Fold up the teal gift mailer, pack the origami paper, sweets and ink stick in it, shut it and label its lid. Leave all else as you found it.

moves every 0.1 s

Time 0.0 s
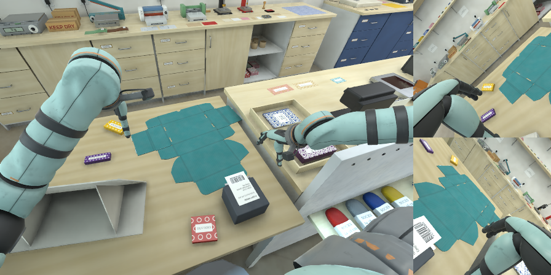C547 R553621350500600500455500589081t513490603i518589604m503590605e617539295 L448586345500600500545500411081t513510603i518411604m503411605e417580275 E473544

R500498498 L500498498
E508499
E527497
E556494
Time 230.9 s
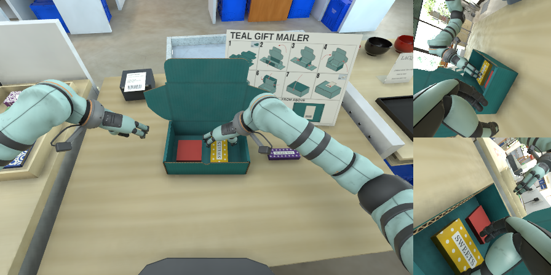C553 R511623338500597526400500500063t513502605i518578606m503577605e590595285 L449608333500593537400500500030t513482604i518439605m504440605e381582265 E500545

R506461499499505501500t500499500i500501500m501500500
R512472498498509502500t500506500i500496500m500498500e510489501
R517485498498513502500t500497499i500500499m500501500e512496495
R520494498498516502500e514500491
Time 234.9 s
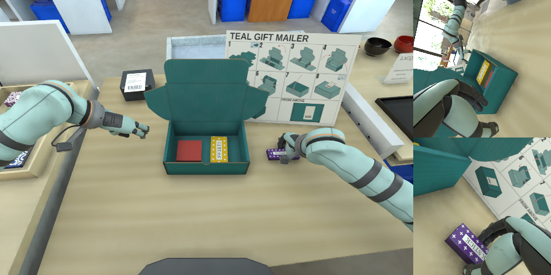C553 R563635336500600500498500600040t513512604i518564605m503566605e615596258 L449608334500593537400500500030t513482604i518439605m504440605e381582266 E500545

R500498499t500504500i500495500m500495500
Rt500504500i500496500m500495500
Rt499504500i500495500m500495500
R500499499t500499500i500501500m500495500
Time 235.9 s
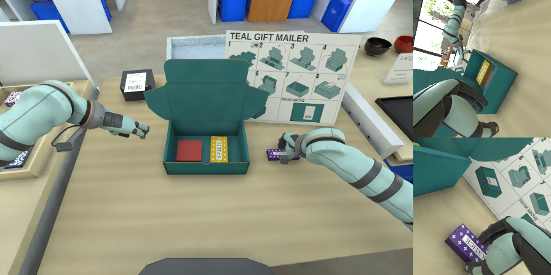C553 R563635336500600500498500600031t513516604i517559605m504560605e615596258 L449608334500593537400500500030t513482604i518439605m504440605e381582266 E500545

R500482499
R501471499
R500461500
R497455499
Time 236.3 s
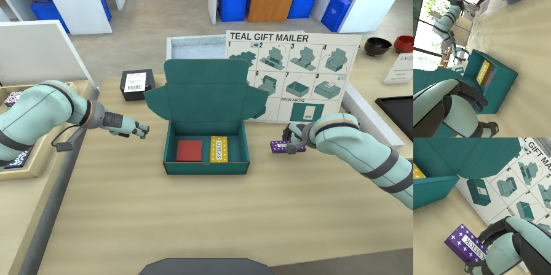C553 R563621336500600501498499600031t513516604i518559605m503560605e617591261 L449608334500593537400500500030t513482604i518439605m504440605e381582266 E500545

R490454499
R474468498499499500500
R458484497
R451493498e468510532
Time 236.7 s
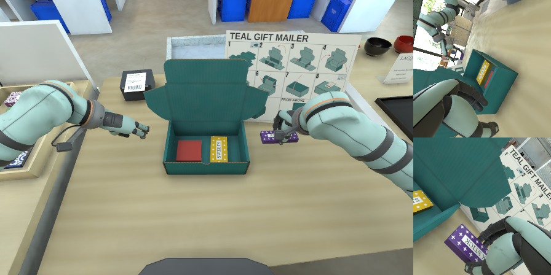C553 R549610335500600500497500600031t513516604i518559605m503560605e613586272 L449608334500593537400500500030t513482604i518439605m504440605e381582266 E500545

R449497500e462512531
R450499501
R450499502
R450499501501501501500
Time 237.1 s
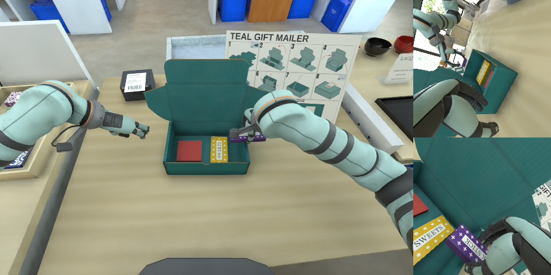C553 R526610336500600500497500600031t513516604i518559605m503560605e595590285 L449608333500593537400500500030t513482604i518439605m504440605e381582265 E500545

R450499501
R450498501
R450498501500501500500
R451499501
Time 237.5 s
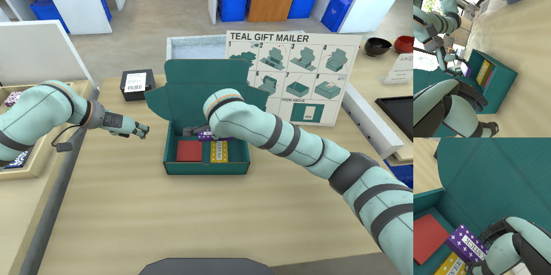C553 R504610337501600500499500600031t513516604i518559605m503560605e575591294 L449608333500593537400500500030t513482604i518439605m504440605e381582265 E500545

R454499501
R463499501
R473499500t503519495
R486498499
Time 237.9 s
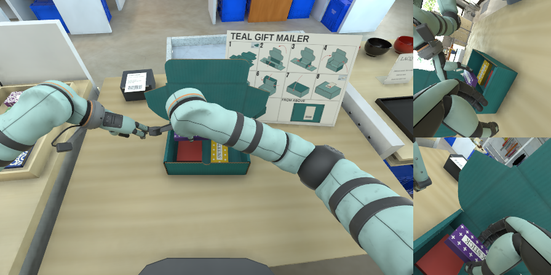C553 R488610338501600500499500600031t513516604i518559605m503560605e559589297 L450608333500593537400500500030t513482604i518439605m504440605e381582265 E500545

R497498499
hold
hold
hold
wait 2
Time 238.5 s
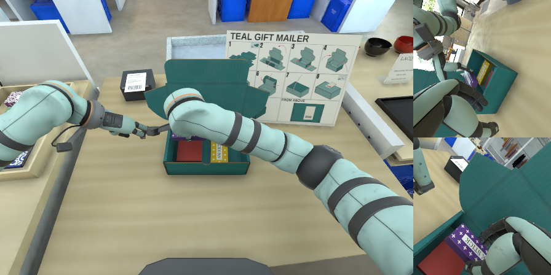C553 R488610338500600500499500600031t514516604i518559605m503560605e558589297 L450608333500593537400500500030t513482604i518439605m504440605e381582265 E500545

R502498499t500519495i499487496
hold
hold
hold
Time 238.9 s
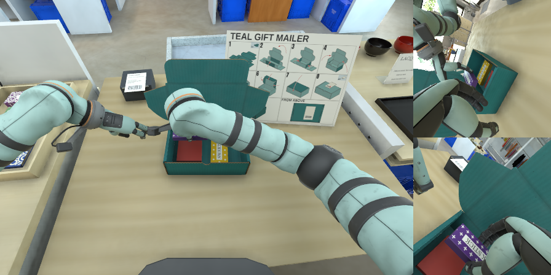C553 R488610338500600500499500600031t513516604i517559605m503560605e558589297 L450608333500593537400500500030t513482604i518439605m504440605e381582265 E500545

R502511500
R502525502
R502533501
R501535499
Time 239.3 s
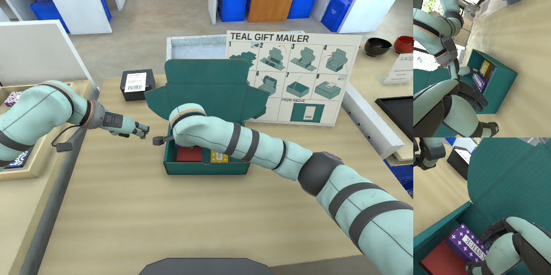C553 R489623339501600500499500600031t513516604i517559605m503560605e560592295 L450608333500593537400500500030t513482604i518439605m504440605e381582265 E500545

R501530498
R501521499t501515497i500490498m500495499e502504498
R501510499t500505500i500497500m500498500e502500501
Rt500499500i500501500m500501500
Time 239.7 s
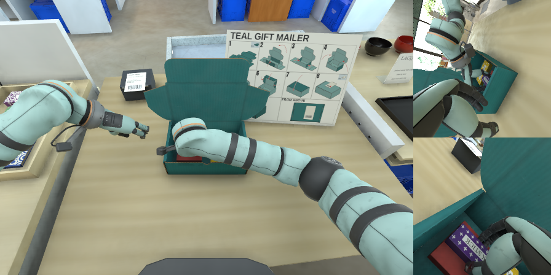C553 R489631339500600500499500600032t513515604i518560606m503560605e561594293 L450608333500593537400500500030t513482604i518439605m504440605e381582265 E500545

Rt500499500i500501500m500501500
Rt500499500i500502500m500502500
Rt500498500i500502500m500503500
Rt500495500i500507500m500506500
Rt500496500
Rt500498500
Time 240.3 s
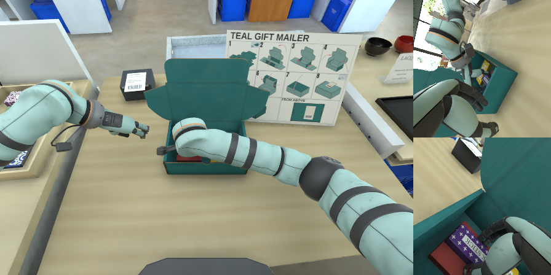C553 R489631339500600500499500600043t513510604i518566606m503566605e561594293 L450608333500593537400500500030t513482604i518439605m504440605e381582265 E500545

hold
Rt500501500
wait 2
R501486499 L510499498501500500500t500499500i500502500m500501500
R501472499t500503500i500497500m500497500 L521499497t500496500i500503500
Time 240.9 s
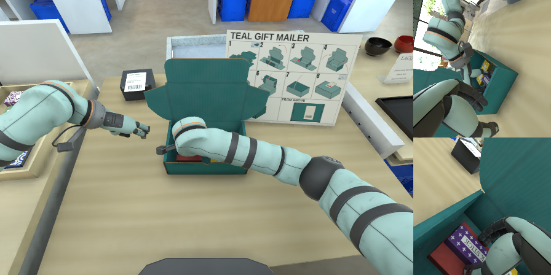C553 R489628339500600500499500600044t513511604i518568605m503567605e561594294 L451608333500593538400500500030t513482604i518439605m504440605e382582266 E500545

R501461499t500505500i500495500m500495500 L530500496502500500500t500499500i500502500
R502454498t500505500i500495500 L536501496503500500500t500498500i500502500
R504450497501501502500t500505500i500495500m500495500e498484509 L537501496503500500500t500491498i500506498m500504499
R507449496502500503500t500504500i500495500m500496500 L534504495503500500500t499500500i500501500m499500500
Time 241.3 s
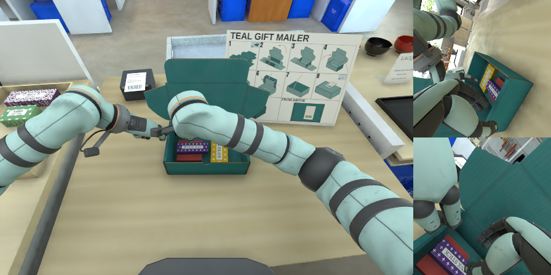C553 R489609338498600501499499600034t513515604i517563606m503562605e559589297 L466609332500591541400500499024t513478604i518443605m504441605e388586272 E500545

R510448494503500504500t500504500 L521509496t500494499i500504499m500502500
R512449493503500504500t500502500 L508513498t500503501i500498501
R512449493503500504500t501508498i500494498m500497499e508477511 L502508499t500497500i500501500m500501500
R511448494503500505500t500501500i500498500m500499500e516460516 Lt500503501i500498501
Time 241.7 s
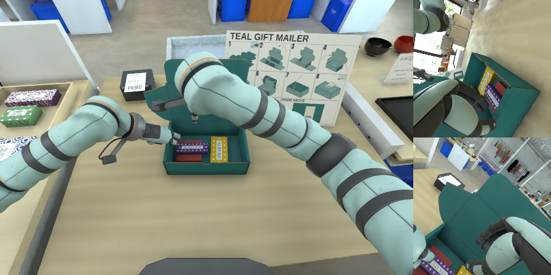C553 R494587336492600506499494600026t513520604i517558605m503559605e562581301 L471614332500591542400500500020t513476604i518444605m504443605e392591273 E500545

R512449495503500505500i500501500e523447517 L500499499
R514450497503500504500
R518456510502500504500
R521465524502499504500
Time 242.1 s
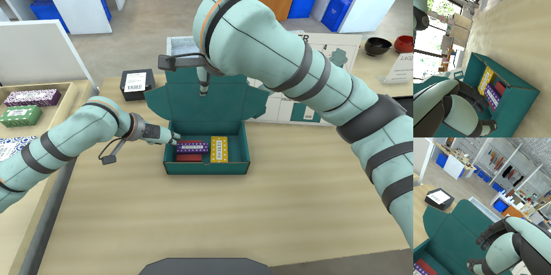C553 R499566337485598510499490599026t513520604i517559605m503558605e571563306 L471614332500591542400500500022t513478604i518443605m503443605e392591273 E500545

R521475533502499504500
R517484536502500503500
R510493531502500502500e494510499
R504499523502501502500
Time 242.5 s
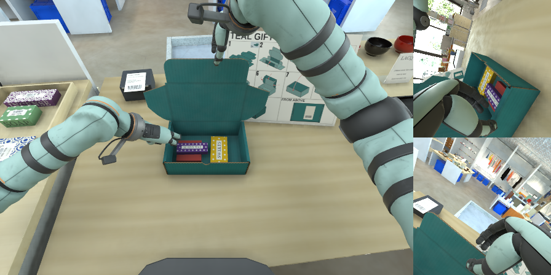C553 R506559352480597512499488599026t513520604i517559605m503558605e571564305 L471614331500591542400500500022t513478604i518443605m503443605e391591273 E500545

R501501512502501501500
hold
hold
hold
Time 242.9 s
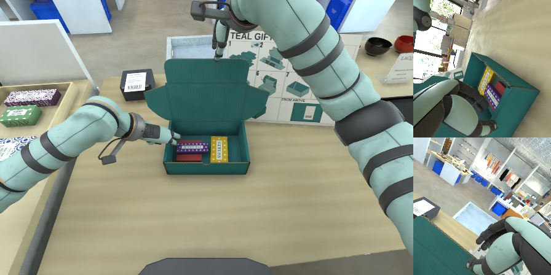C553 R506559356480597513499486599026t513520604i517559605m503558605e570565305 L471614331500591542400500500022t513478604i518443605m503443605e392591273 E500545

hold
hold
hold
R500498498
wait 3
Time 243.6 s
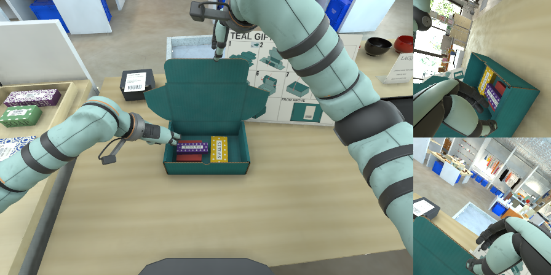C553 R506559356480597514500486599026t513520604i517559605m503558605e570565305 L471614331500591542400500500022t513478604i518443605m503443605e392591273 E500545

R498508499t500501500 L500508498
R495517500t500508498i500495499m500497499 L500517497t500499500i500502500m500502501e504514491
R495519501t500502500i500498500m500498500 L500520497t500496499i500503499m500501500
R497517501t500504500i500496500m500495500 L500519498t500499500i500501500m500501500
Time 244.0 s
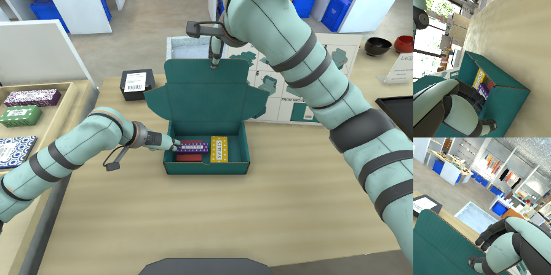C553 R504566356480597514500486599020t513524604i517556605m503557605e570570304 L471622331500591542400500500019t513476604i518445605m503444605e393595270 E500545

R499510500i500497501 L500511498m500501500
R500502499t500503500i500498500m500499500
Rt501515495i500490497m501495498
Rt500503500i500496500m500496500 L501498499t500498500i500503500m500502500
